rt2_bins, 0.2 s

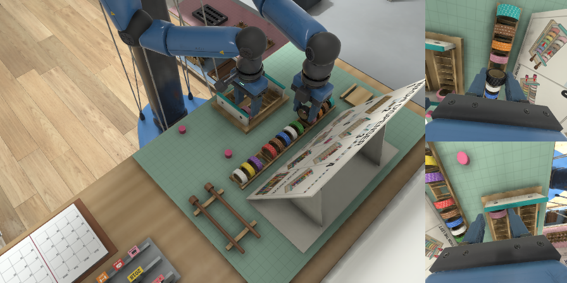R 443 -44 90, 0 0 -100, -100 0 0, 52. L 571 60 86, 1 0 -100, 100 -1 1, 42. Base. Camera 856 -507 832, -44 34 -83, 67 74 -5

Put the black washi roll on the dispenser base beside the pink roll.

0 140 114 135 128 128 128 114 118 125 146 128 128 128 152 128 128 128
